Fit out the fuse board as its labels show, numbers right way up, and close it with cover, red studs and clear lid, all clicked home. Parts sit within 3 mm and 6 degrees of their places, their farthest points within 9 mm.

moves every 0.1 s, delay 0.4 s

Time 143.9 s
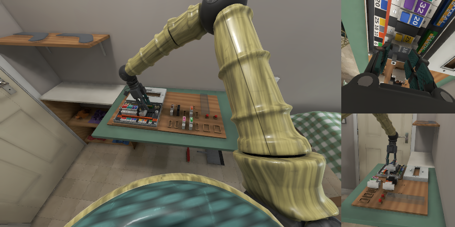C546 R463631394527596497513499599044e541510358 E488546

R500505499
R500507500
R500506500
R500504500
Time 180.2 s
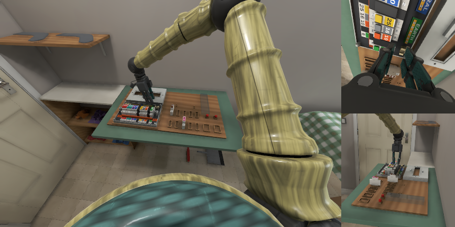C546 R468627409519598497513500599026e548510358 E488546

R484508530502500506500
R489505519501500504500
R494503510501500503500
R498503504
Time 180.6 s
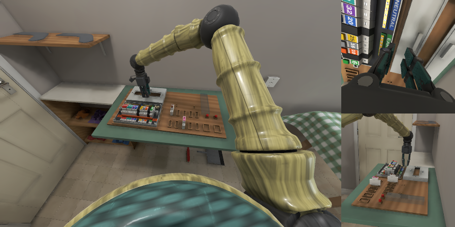C546 R458631429507600498513501599026e543524366 E488546

hold
hold
hold
hold
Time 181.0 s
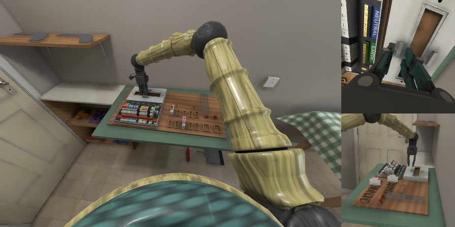C546 R453634438500600499513501599026e540532369 E488546

R500504500
R500508500
R501515500
R501519500
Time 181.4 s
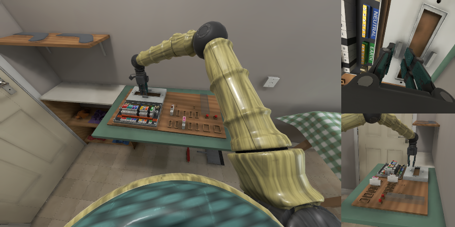C546 R453634438500600500513500599026e540532369 E488546

R500518500
R500513500
R500507500
R500503499
